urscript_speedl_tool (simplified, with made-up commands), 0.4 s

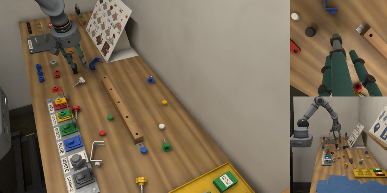R -272 562 802, 10 97 24, 92 -18 35, 50. Base. Camera 672, 3 69 73, 100 -4 0

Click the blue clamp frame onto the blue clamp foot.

speedl(in_tool([0.179, 0.065, 0.125, -0.07, 0.05, -0.66]), a=5)
rq_move(156)
set_base([0.000, 0.000, 0.000])
